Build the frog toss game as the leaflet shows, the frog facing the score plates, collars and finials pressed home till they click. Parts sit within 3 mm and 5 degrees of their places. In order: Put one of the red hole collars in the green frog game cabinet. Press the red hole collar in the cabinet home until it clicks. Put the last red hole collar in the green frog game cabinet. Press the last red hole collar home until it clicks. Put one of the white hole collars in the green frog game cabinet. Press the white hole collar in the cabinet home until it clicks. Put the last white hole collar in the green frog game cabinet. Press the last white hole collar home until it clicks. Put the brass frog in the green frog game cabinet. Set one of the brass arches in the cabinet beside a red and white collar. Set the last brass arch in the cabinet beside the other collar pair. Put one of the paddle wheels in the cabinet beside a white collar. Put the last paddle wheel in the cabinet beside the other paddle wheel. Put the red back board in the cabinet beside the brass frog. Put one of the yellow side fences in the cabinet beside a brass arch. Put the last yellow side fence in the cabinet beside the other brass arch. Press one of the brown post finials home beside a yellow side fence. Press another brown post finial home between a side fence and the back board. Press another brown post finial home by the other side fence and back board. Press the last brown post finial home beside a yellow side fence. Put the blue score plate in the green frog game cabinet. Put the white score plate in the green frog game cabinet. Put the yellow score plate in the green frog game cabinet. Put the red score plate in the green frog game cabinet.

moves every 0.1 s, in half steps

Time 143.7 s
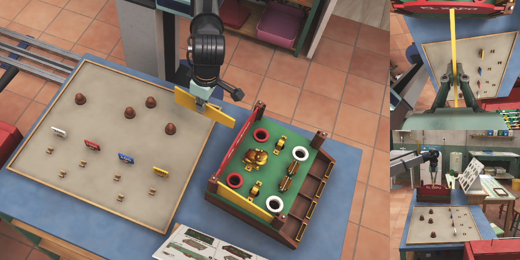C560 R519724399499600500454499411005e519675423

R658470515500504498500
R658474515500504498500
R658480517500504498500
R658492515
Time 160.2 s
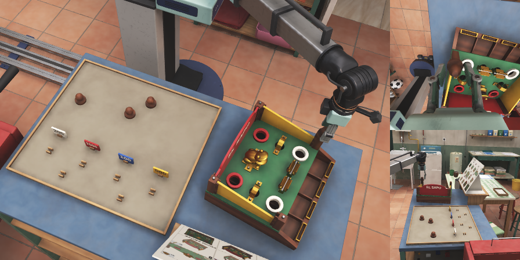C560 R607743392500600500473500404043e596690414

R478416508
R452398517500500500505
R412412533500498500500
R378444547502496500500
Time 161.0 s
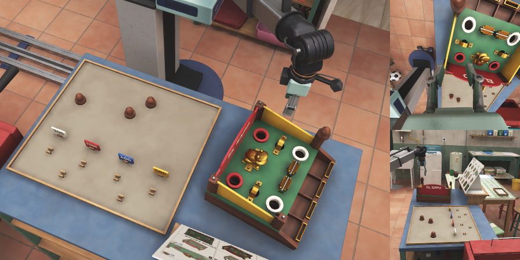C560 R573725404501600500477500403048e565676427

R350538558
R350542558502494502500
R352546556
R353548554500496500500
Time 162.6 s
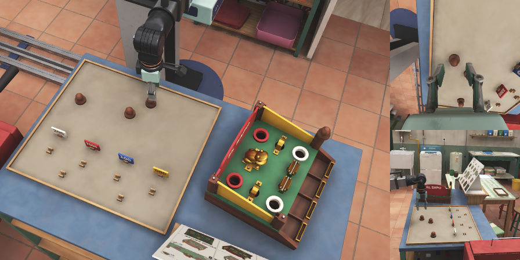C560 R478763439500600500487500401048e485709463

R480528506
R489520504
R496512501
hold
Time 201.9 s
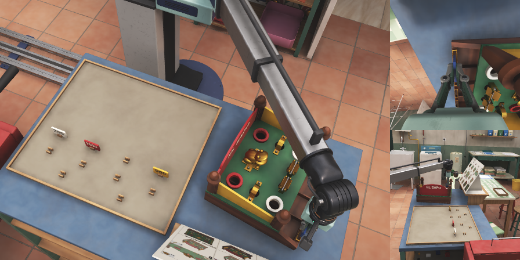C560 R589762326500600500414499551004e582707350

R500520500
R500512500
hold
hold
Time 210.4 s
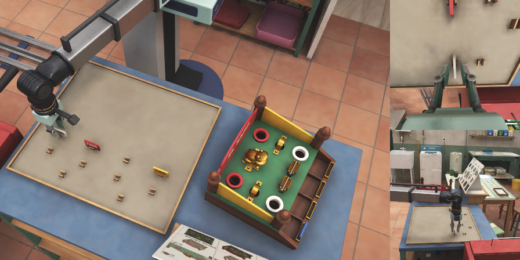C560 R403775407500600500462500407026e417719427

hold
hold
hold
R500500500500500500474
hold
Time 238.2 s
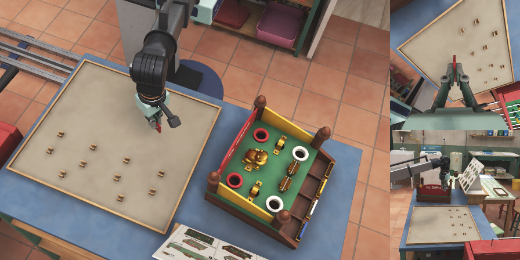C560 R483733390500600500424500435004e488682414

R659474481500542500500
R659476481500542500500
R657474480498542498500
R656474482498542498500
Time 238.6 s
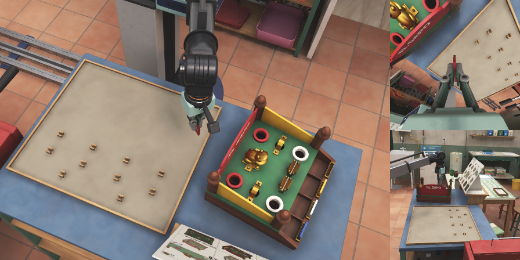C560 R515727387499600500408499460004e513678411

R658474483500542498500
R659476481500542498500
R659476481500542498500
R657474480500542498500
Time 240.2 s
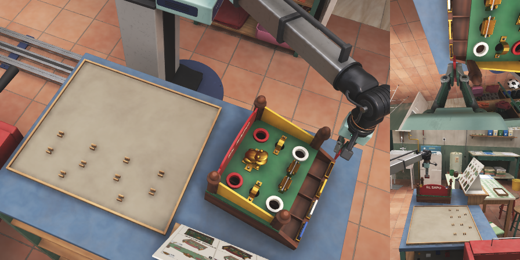C560 R615743376499600500413499549004e603688397

R527624497
R515600499500504500500
R506572499
R502550500
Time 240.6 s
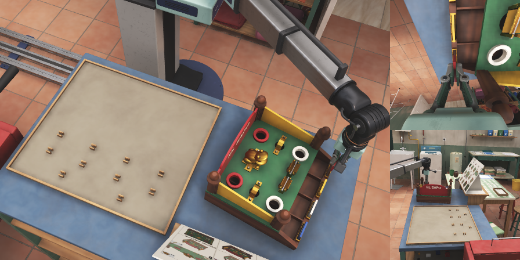C560 R618759376500600500414499551004e606705397

R500534500
R500522500
R500512500
hold
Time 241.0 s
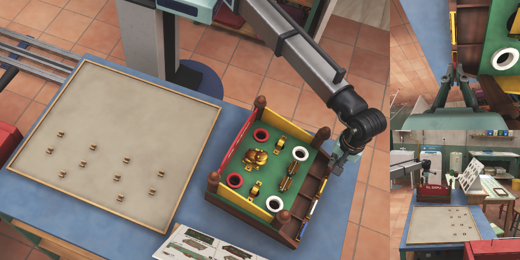C560 R618764376500600500414499551004e606709397

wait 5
R500502500
R500506500
R502510500
R502514500
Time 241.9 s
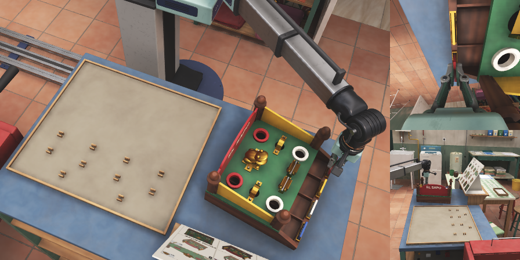C560 R618765376500600500414499551004e606710397

R500514500
R500514500
R500512500
R500512500
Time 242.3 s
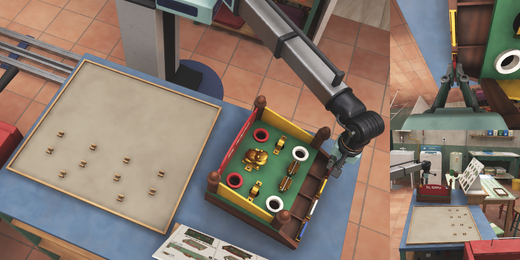C560 R618768376500600500414499551004e606712397

R500512500
R500512500
R500512500
R500512500
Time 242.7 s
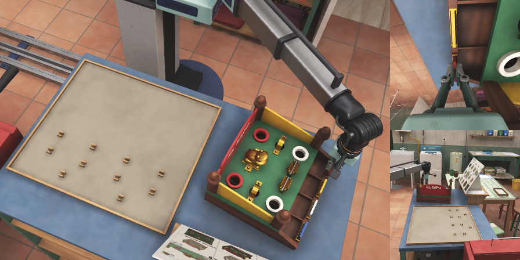C560 R618770376500600500414499551004e606714397

R500510500
hold
hold
R500506500500500500511
hold
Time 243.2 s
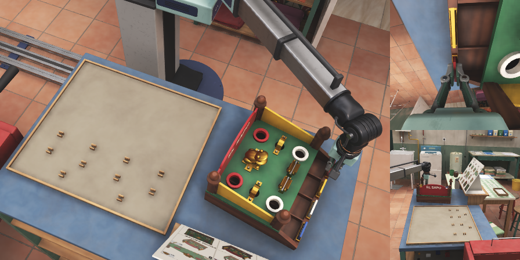C560 R618770376500600500414500551004e606715397

hold
hold
R500488500
R500468500
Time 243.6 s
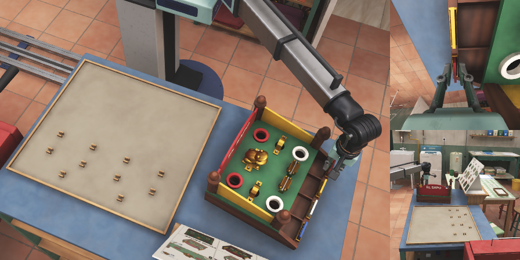C560 R618771376500600500414500551017e606715398

R500438500
R500406500
R504380501
R508362502
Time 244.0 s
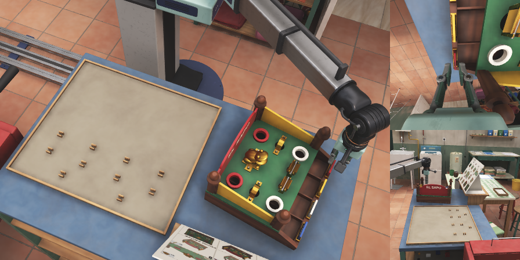C560 R618759375500600500414500551017e606702397

R514360503500500500540
R520364502500500500540
R528384504500500500540
R534412505500500500540
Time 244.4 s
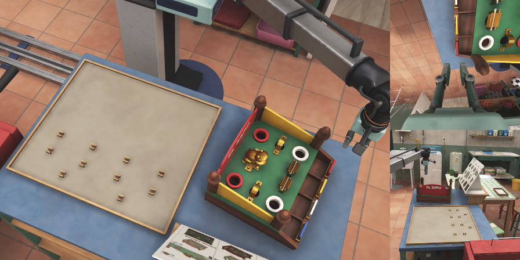C560 R621732376500600500414500551031e610681397

R534440505500500500540
R528462504500500500540
R522472502500500500525
R516482503
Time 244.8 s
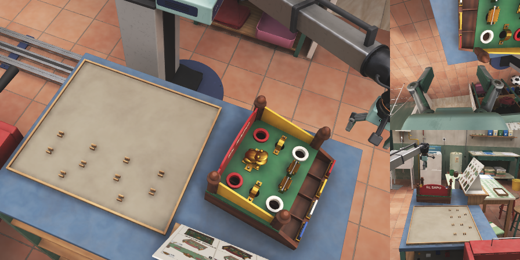C560 R626723377500600500414500551096e614673398

R510488502
hold
R502498500
hold
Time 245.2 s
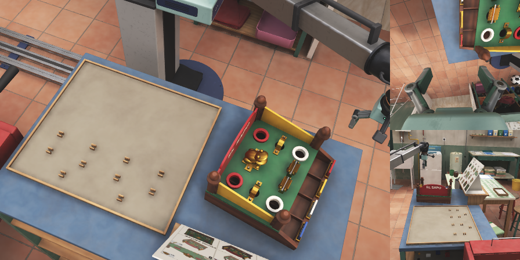C560 R628722377500600500414500551096e615671398

hold
hold
hold
hold
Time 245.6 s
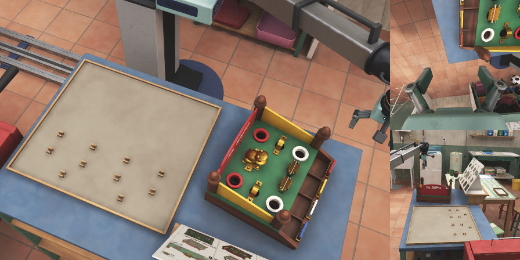C560 R628722377500600500414500551096e616671398

hold
hold
hold
hold
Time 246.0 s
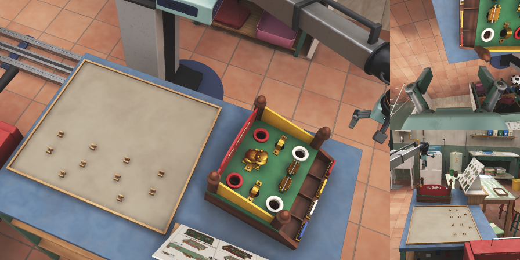C560 R628722377500600500414500551096e616672398

done
